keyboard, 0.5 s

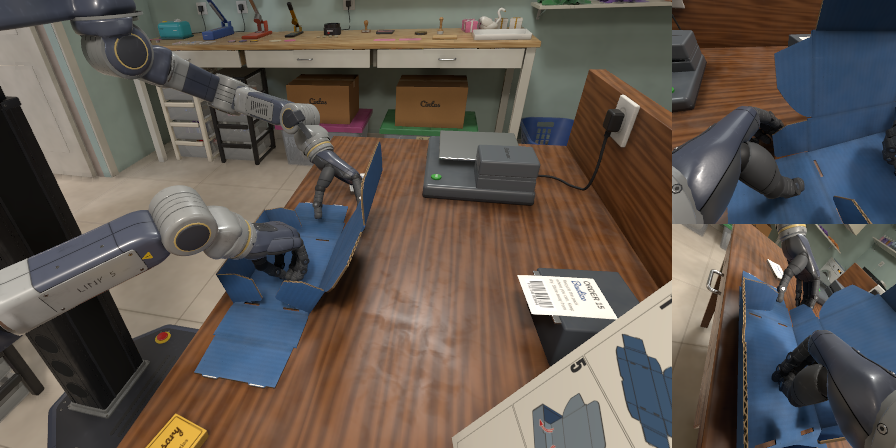R -114 433 523, 11 99 12, 65 -16 74, 0, tips 12 45 120, 22 45 124, 3 51 124, -13 51 122, -27 53 109. L -14 413 679, -15 77 -63, -97 0 23, 67, tips 15 -6 124, 21 -87 125, 4 -88 126, -12 -88 121, -28 -90 109. Base. Camera 448, -2 54 84, 100 4 0

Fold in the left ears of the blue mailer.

R> thumb -1 -1 -1 index 1 0 0 L> a50 s7 index -1 0 0
